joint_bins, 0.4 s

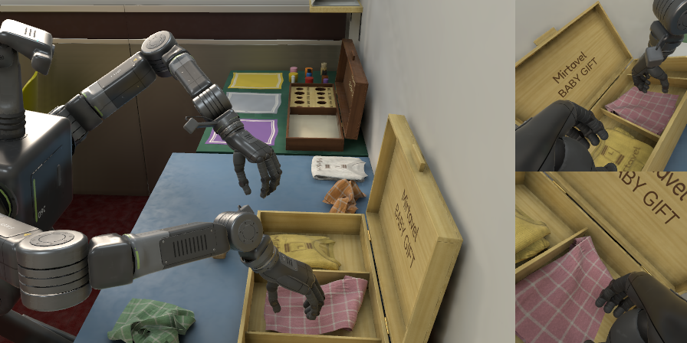R joints 112 36 -110 80 -102 50 -137, 670 -191 861, 0 0 -100, 99 15 0, 45, tips 15 17 125, 21 77 126, 4 77 126, -13 77 122, -28 79 109. L joints 134 31 -117 100 88 -37 49, 580 34 991, 12 -17 -98, -86 47 -19, 31, tips 15 -24 124, 21 -70 126, 4 -70 125, -13 -71 122, -27 -72 109. Torso joints 181. Base. Camera 672 -944 1561, -8 88 -47, 100 8 -1

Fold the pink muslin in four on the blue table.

128 131 127 133 125 128 133 88 128 136 126 128 123 127 128 125 127 128 126 128 128 126 128 128 128 128 128 128 128 128 83 128 128 128 128 128 128 128 128 128 128 128 128 128 128 128 128 128 128 128
